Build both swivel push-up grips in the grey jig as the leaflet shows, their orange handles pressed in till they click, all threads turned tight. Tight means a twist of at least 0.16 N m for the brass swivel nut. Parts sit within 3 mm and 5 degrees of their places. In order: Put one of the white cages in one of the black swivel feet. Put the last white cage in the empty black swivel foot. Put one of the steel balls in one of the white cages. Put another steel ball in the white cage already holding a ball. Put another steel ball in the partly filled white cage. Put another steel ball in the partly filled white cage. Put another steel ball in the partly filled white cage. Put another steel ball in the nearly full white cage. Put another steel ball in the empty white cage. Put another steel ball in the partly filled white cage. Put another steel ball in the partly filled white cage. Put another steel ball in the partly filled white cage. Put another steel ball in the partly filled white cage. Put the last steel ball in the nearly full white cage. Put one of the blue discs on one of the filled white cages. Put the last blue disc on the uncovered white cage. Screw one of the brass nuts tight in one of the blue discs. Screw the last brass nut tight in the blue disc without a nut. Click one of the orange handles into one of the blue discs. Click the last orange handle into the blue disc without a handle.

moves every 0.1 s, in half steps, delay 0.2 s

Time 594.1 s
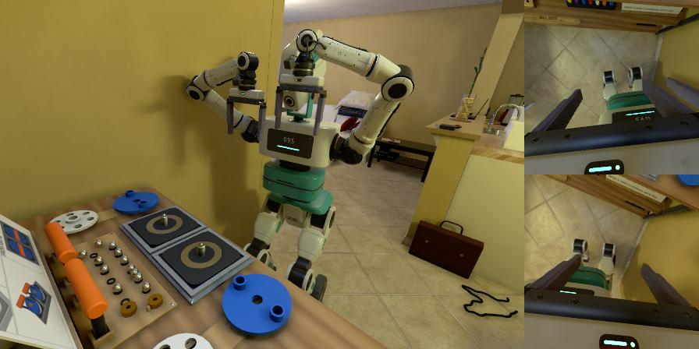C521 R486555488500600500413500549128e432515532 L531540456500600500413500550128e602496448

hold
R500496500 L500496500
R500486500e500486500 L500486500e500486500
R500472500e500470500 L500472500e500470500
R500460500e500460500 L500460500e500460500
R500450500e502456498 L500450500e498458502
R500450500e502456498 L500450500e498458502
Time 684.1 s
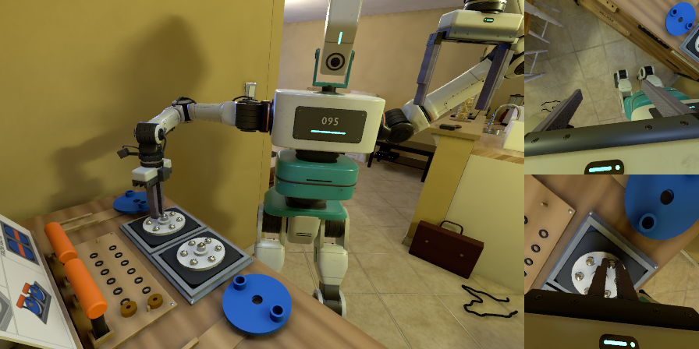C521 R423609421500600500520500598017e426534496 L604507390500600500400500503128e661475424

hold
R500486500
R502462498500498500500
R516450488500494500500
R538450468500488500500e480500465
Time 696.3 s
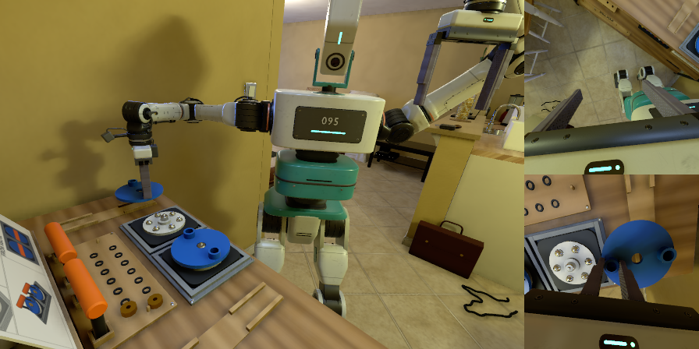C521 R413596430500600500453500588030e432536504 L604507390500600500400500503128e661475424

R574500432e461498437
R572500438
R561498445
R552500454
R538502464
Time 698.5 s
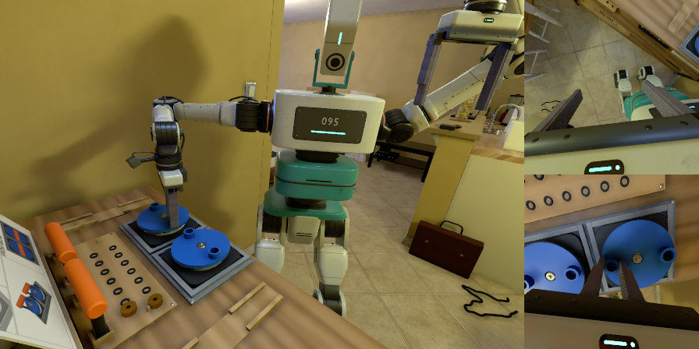C521 R441603405500600500453500588030e416533476 L604507390500600500400500503128e661475424

hold
R500500500500500500515
hold
hold
hold
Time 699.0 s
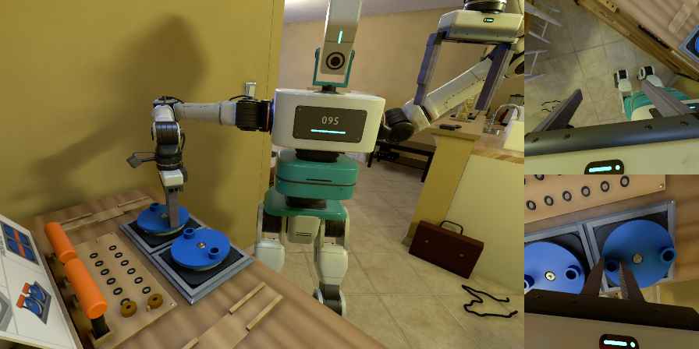C521 R441604405500600500453500588030e417533476 L604507390500600500400500503128e661475424

hold
hold
R500496500
R500478496
R502460486500498500500
R507464457500494500500
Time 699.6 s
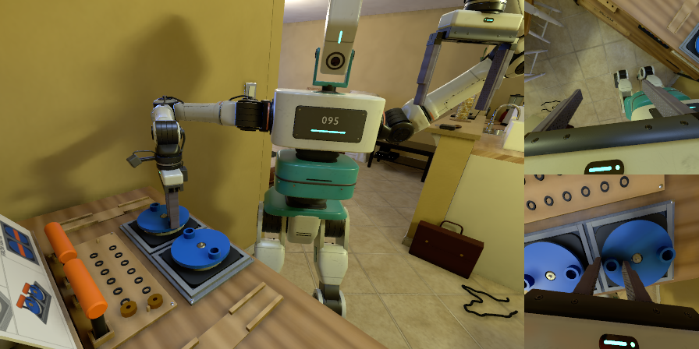C521 R441603405499600500453499588045e417533476 L604507390500600500400500503128e661475424

R513480425500488500495
R517494407500484500500
R517502403500484500500
R515506401500484500500
R515506401498484500500
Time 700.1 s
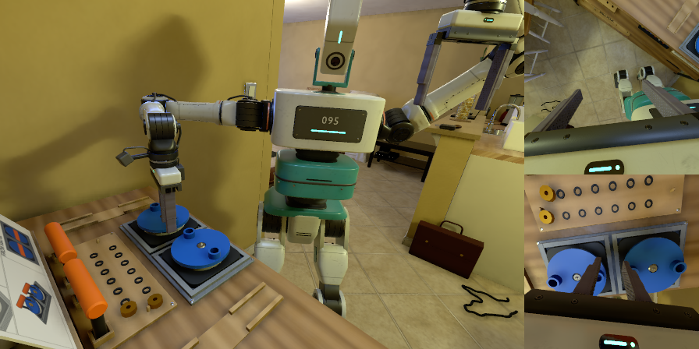C521 R444596388500600501445499583045e414530459 L604507390500600500400500503128e661475424

R515504401498482500500
R515504401498482500500
R515506405498484500500
R514508413498486500500
R512514429496488500500
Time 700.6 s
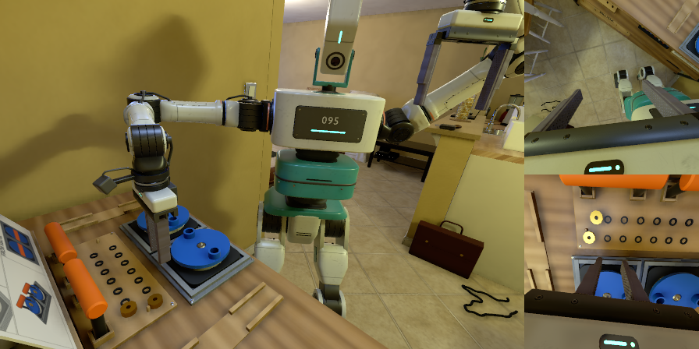C521 R448598361500600501432499573040e417526431 L604507390500600500400500503128e661475424

R508522445496490502500
R502528466498492502500
R500530484
R498518496
R500506500
